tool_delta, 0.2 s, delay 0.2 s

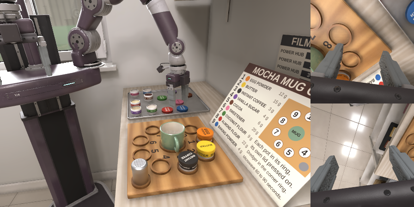R -326 106 440, 0 100 0, 80 0 61, 94. L 87 318 725, 3 100 -4, 75 0 66, 68. Base. Camera 436, -2 41 91, 100 5 0

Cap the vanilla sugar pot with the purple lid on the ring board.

R500500500500500500500 L580572497499502495500 B500500500
